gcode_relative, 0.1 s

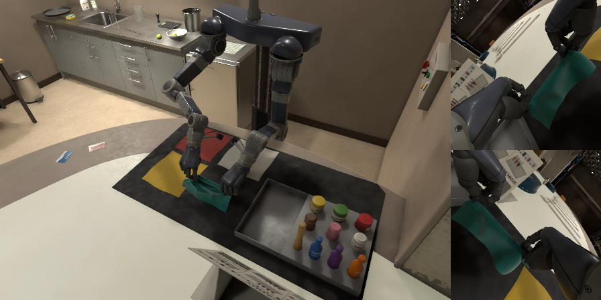R 547 117 108, 14 3 -99, 84 52 14, 0, tips 15 56 118, 27 56 126, 4 42 119, -10 43 56, -22 42 51. L 505 285 108, 13 3 -99, -99 8 -13, 0, tips 17 -58 117, 25 -60 125, 5 -40 118, -10 -43 56, -22 -42 51. Base. Camera 1011 797 989, -51 -53 -67, -69 72 -4

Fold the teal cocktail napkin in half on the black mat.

G4 P0
